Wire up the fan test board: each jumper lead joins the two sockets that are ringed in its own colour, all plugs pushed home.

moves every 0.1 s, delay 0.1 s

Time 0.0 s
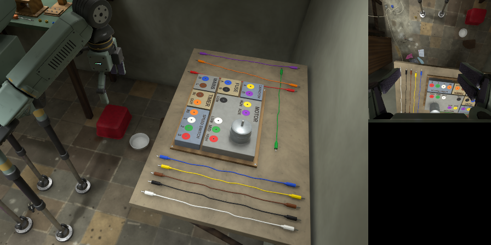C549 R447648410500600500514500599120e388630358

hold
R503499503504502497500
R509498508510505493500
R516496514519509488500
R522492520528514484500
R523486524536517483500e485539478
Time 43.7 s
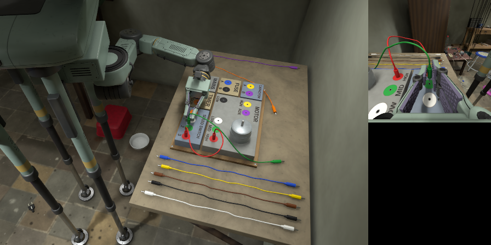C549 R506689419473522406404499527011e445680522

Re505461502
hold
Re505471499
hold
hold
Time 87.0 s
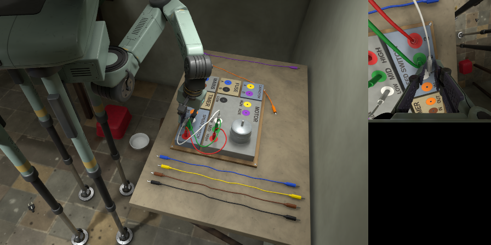C549 R504698423487599506412486545020e484631505

hold
hold
hold
R502499503
R506495508
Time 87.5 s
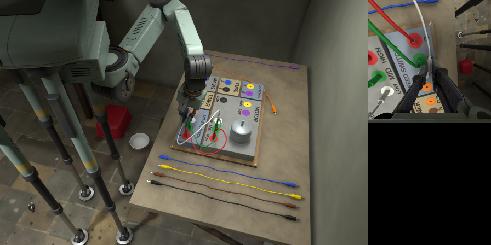C549 R504698423487599506412486545011e484631505

R510494513
R510496514
R510499514
R510501513
R511502514
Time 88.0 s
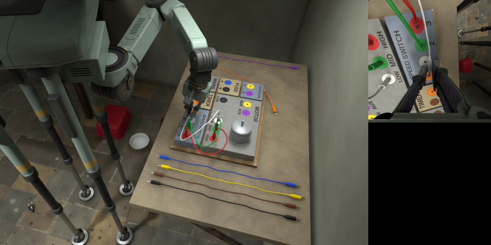C549 R509696429487599505412486545011e480633508

R510504514
R507504510500500500512
R504502505
hold
hold
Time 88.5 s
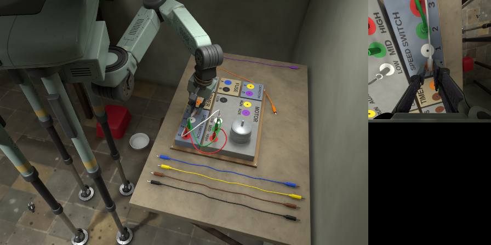C549 R512698434487599505412486545021e477636511

hold
hold
R500497500
R500493500
R500488500500500500497
R500486500
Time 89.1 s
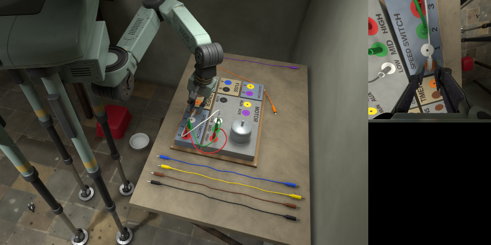C549 R512695434487599506412486545022e477635510

R500488500
hold
R500499500
hold
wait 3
R499500498502500496500
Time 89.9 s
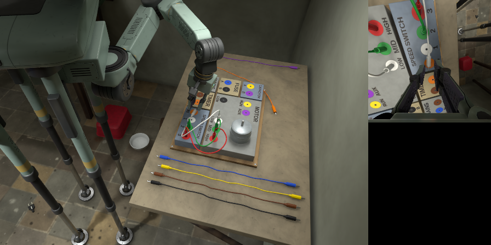C549 R512692434487599506412486545020e477634510

R497500496504500492500
R495501493505501489500
R495501492505501488500e503493496
R495501492504501490500e508500496
R495501492503500494500e511503496
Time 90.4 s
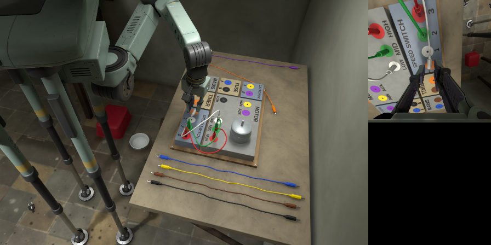C549 R511692432502599512411496545020e477630508

R497500495e508502497
hold
R500500500500500500500
hold
R500501500
R500503500
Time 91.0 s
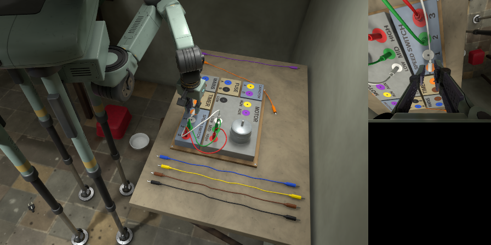C549 R509692430508599515411500545020e480630507

R499504500500501500500
R499505499
R499506499500501500500
R499506500499501500500
R499505500
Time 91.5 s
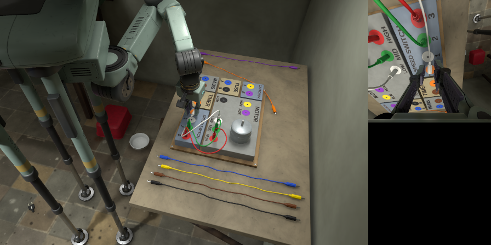C549 R509694429508599515411500546020e480631507

R500505500
R500506500
R500506500
R500505500
R500504500
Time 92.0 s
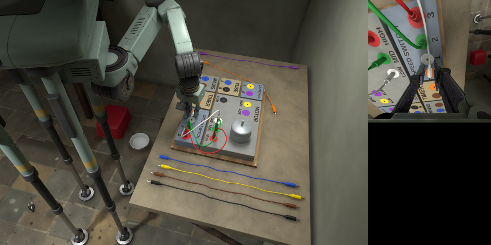C549 R509697429508599514411500547020e480633508

hold
hold
R500502500501500500480
hold
hold
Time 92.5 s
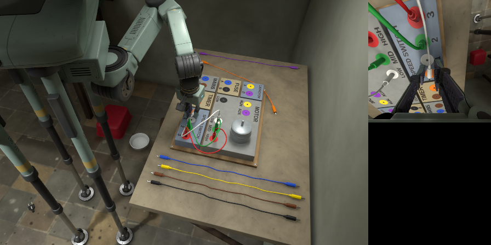C549 R509698430507599515411499547015e481632508

hold
hold
hold
hold
hold
R501492500499501500500
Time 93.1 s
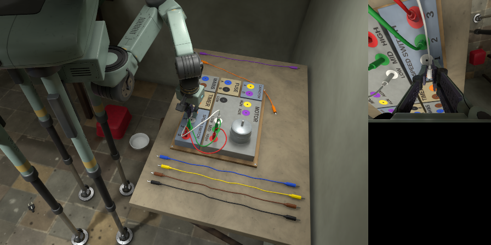C549 R509698430507599515411499546011e481632507

R501483500498501501500
R501479501492504507500
R502481502485508513500
R503481503480509517500
R503478503479509518500
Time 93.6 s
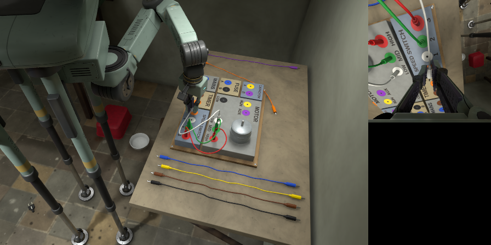C549 R509690430499600503415497552011e477638512

R502474503477509517500
R502470503476508516500e493515505
R502462502477504515500e493503503
R502454501480499514500e499504501
R501449501483495514500e501502500
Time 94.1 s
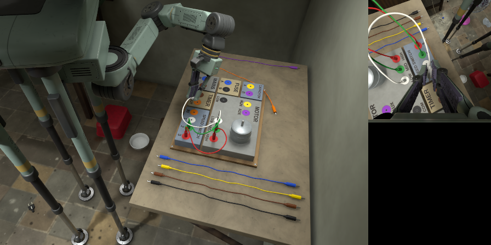C549 R511674431467587464424498565011e474651516

R500448500486491515500e499493499
R499446497488487516500e494487500
R498453494490485516500e491488501
R497484491490483514500
R496519490488481511500e472539514
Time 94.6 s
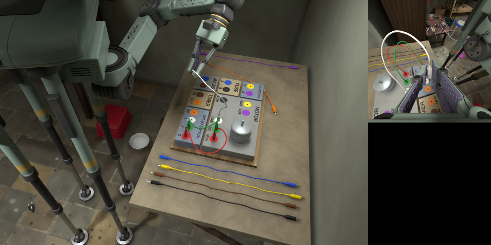C549 R511646430457562434413491548011e469649518

R496543494486482508500
R497555498484485505500
R498559500482490501500
R499556500481495497500e466576491
R500549500485498496500
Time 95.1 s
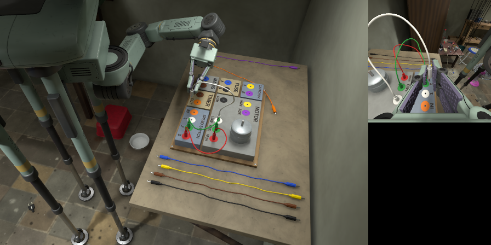C549 R509671428471533410404493528011e449688520

R499542500491499497500
R500532500497500498500
R500523500
R500512500
hold
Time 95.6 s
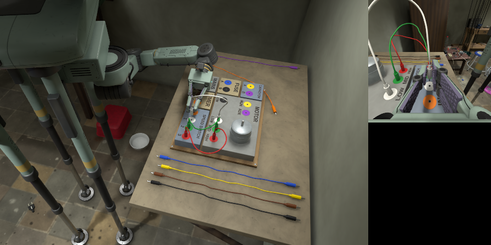C549 R509689428473522406404500527011e444702515

hold
hold
hold
hold
hold
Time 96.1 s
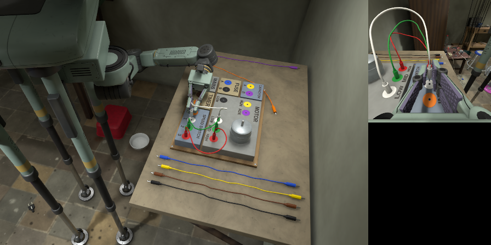C549 R509689428473523406404500527011e444702515

hold
hold
hold
hold
R500504500500500502500
R500507500501499503500
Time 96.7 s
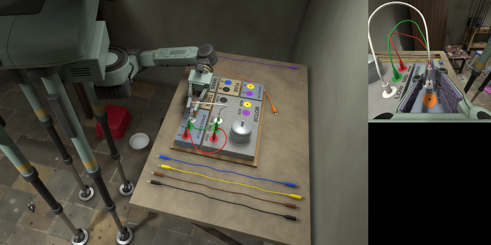C549 R509690428473523406404500527011e444702515

R500508500
R500506500
R500505501
R501505501
R501506501
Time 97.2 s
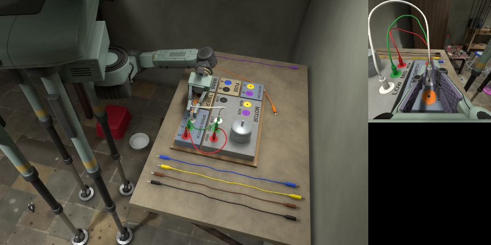C549 R509693428474523406404497526011e443703514

R501507502e499499500
R500509502e498499500
R500510502
R501511501
R501512500
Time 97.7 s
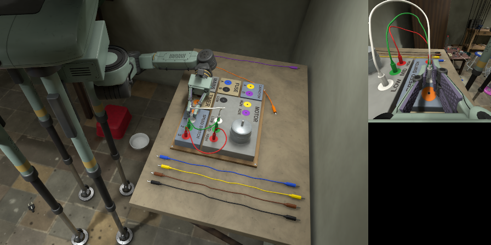C549 R509695429474521406404498526011e442704514

hold
hold
R500503500
R500499500
hold
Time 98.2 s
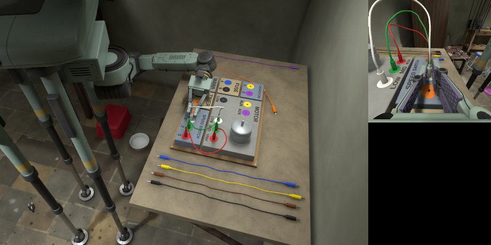C549 R509697429474521406404497526011e442705513

hold
hold
hold
R500499501500500500510
R500499501500500500509
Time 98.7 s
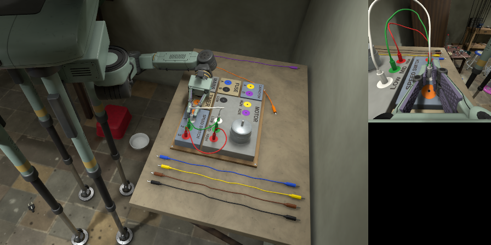C549 R509696429474523406404497526011e442704514

hold
hold
R501499501
R502492507
R504483513
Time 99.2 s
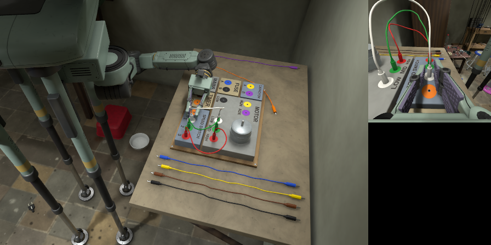C549 R509695429474523406404497526020e442704514

R504469515504498502500
R503454516509496505500e505456517
R502444517513494506500e503439519
R503442520516493507500e501431516
R505449530517491508500e496434510
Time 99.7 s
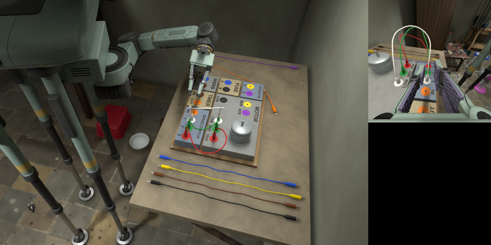C549 R511671440479538410403485517020e444678522

R506459541517490509500
R507474551517489509500e489449500
R508487556518489508500e490454497
R509495558518488508500e491462496
R509498559518487508500e494466495
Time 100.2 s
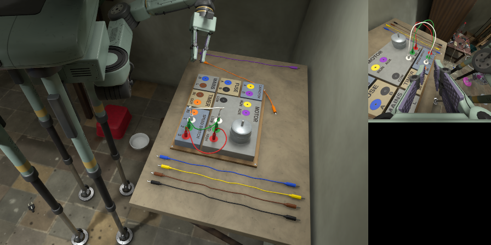C549 R515658463487561422405471493020e440655523

R509499559519486508500e497468494
R509500559519486507500e499470493
R509500559519485507500e501470492
R509500558518485507500e505473492
R509502558518485507500e507476492
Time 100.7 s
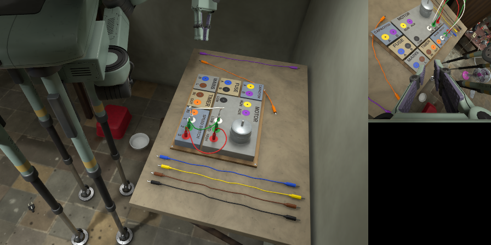C549 R520657495495583444416466458020e438638519

R509506558519485507500e509479492
R508517553518485507500e507486494
R508530548519485507500
R506544534519487506500
R504554520520487506500
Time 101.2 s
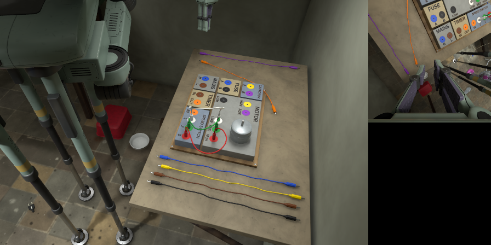C549 R525665522495596472436476427020e443629516

R502559509520487507500
R501557501520487507500
R501553498517488506500
R500544498513490504500e508509503
R500533500507494502500e505519507
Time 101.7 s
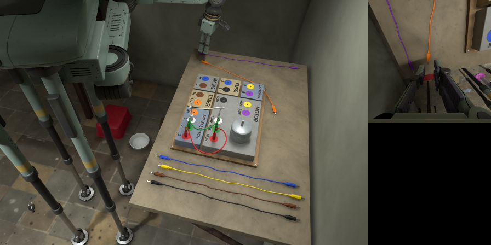C549 R526697525485599505458498409020e445632517

R500525500503498501500e502520507
R500513500
hold
hold
R500491500
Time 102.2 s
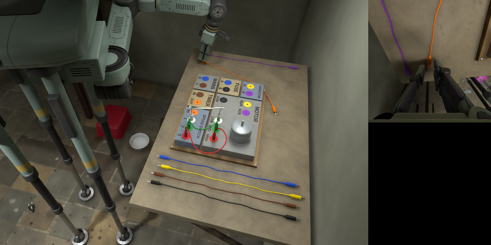C549 R526703525484598507460500408020e445637519

R500480500
R500466500
R500456500
R500455500e501485494
R500459500e502496498
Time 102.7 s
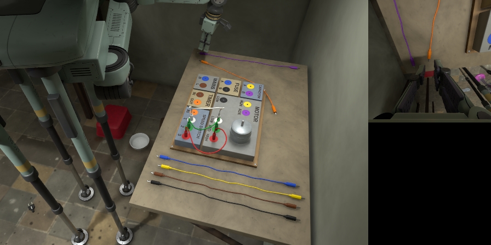C549 R526685525484598507460500408020e445629516

R500469500e503498499
R500479500e503496498
R500489500
hold
hold
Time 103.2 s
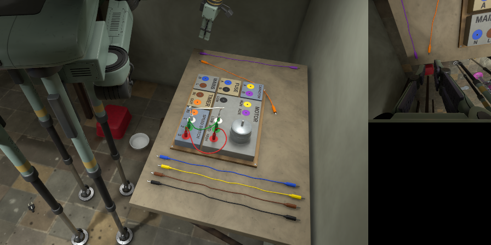C549 R526675525484598507460500408020e446628515

hold
R500500500
R500501500500501500500
R501509499500504500500
R502519499500506500500
R504533499500506500500
R505543498500505500500
